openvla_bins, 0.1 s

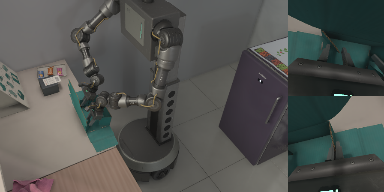R -418 54 1990, -55 76 36, -44 -63 64, 2. L -344 158 1857, -49 68 54, -40 -73 55, 38. Base. Camera 1457, 3 -73 -69

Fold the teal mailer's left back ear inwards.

128 128 128 128 128 128 0 121 126 130 128 128 128 87 128 128 128
